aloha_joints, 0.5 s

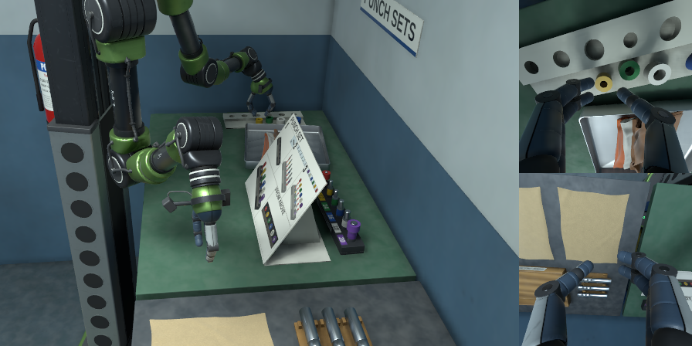R joints 44 -7 138 -16 -94 -162, 307 -477 1098, 0 0 -100, -37 93 0, 34, tips 0 -26 146, 12 25 147, -12 25 147. L joints 68 18 69 39 -78 101, 334 671 877, 0 -1 -100, 100 -9 0, 32, tips 0 25 146, 12 -24 147, -12 -24 147. Torso joints 759. Base. Camera 453 -1310 1798, -5 85 -52, 100 8 4
[1.190, 0.319, 1.201, 0.684, -1.355, 1.765, 0.26, 0.000, 0.025, 0.146, 0.012, -0.024, 0.147, -0.012, -0.024, 0.147, 0.764, -0.116, 2.409, -0.271, -1.637, -2.827, 0.27, 0.000, -0.026, 0.146, 0.012, 0.025, 0.147, -0.012, 0.025, 0.147, 0.759, 0.000, 0.000, 0.000]

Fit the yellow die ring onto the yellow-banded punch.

[1.191, 0.323, 1.164, 0.687, -1.325, 1.750, 0.26, 0.000, 0.025, 0.146, 0.012, -0.023, 0.147, -0.012, -0.024, 0.147, 0.764, -0.116, 2.409, -0.272, -1.637, -2.827, 0.27, 0.000, -0.026, 0.146, 0.012, 0.025, 0.147, -0.012, 0.026, 0.147, 0.759, 0.000, 0.000, 0.000]
